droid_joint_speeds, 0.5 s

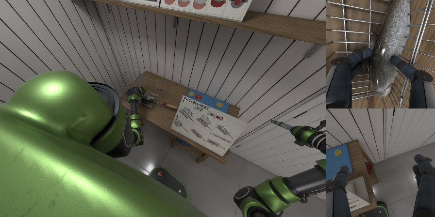R joints 21 23 122 49 -104 94, 626 -321 1242, 66 -11 -74, -17 -99 0, 126, tips 0 -75 146, 12 74 147, -12 74 147. L joints 47 14 85 27 -48 138, 520 623 941, 22 19 -96, 93 26 27, 36, tips 0 28 145, 12 -23 147, -12 -26 147. Torso joints 737. Base. Camera 90 43 1733, 46 35 -82, 60 -80 0

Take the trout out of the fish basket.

[0.01, 0.00, 0.01, 0.01, 0.00, 0.00, 0.00, 0.000, 0.000, 0.000, 0.000, 0.000, 0.000, 0.000, 0.000, 0.000, -0.02, 0.05, 0.09, -0.18, -0.25, 0.15, 0.84, 0.000, 0.000, 0.000, 0.000, 0.000, 0.000, 0.000, 0.000, 0.000, 0.000, 0.000, 0.000, 0.000]
